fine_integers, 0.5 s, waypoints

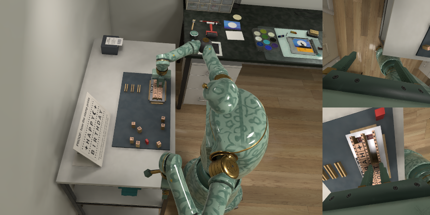R 441 -366 883, 1 0 -100, -100 -8 -1, 19. L 348 307 1011, 0 -1 -100, 0 -100 1, 110. Base. Camera 397 752 2165, 1 -59 -80, -99 -11 7
44125,-36566,88271,-23068,21260,-41,1879,34846,30681,101115,31361,57,64,11000,0,0,0

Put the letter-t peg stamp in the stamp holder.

44169,-36568,88223,-23070,21262,-36,3379,34874,30693,101104,31361,57,70,11000,2,20,1
